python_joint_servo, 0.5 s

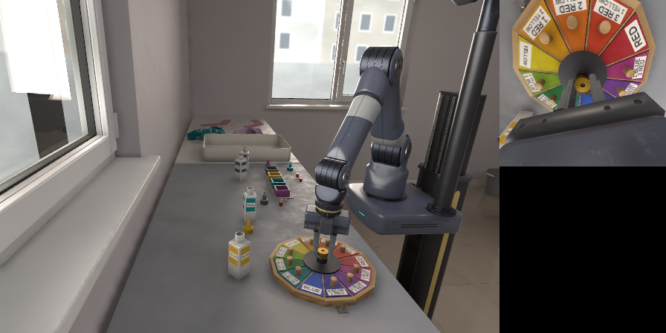R joints -44 45 88 0 46 155, 394 319 55, 0 0 -100, -93 37 0, 27. Torso joints 501. Base. Camera 678 1009 531, -11 -94 -32, -99 10 3
arm.servo_j([-0.760, 0.793, 1.542, 0.003, 0.801, 2.711])
arm.gripper.move(0.027)
torso.move(0.501)
base.move(0.000, 0.000, 0.000)

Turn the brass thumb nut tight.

arm.servo_j([-0.758, 0.796, 1.539, 0.005, 0.806, 1.611])
arm.gripper.move(0.039)
